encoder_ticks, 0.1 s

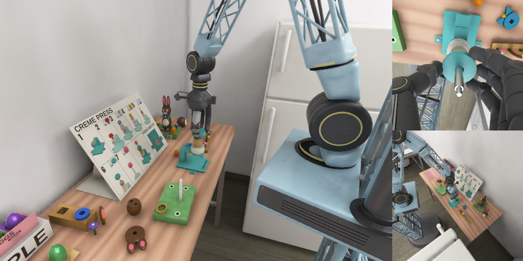R joints -15 19 -22 131 13 32 49, 523 -40 181, -1 0 -100, 39 -92 0, 52, tips 0 -36 177, 30 26 178, 0 39 178, -30 27 177. Torso joints 581. Base. Camera 54 672 603, 50 -74 -45, -82 -57 3
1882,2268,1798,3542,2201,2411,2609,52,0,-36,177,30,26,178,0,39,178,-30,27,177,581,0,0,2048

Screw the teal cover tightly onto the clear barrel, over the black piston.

1826,2278,1730,3543,2252,2416,2847,37,0,-29,175,30,22,178,0,23,176,-30,24,178,581,0,0,2048
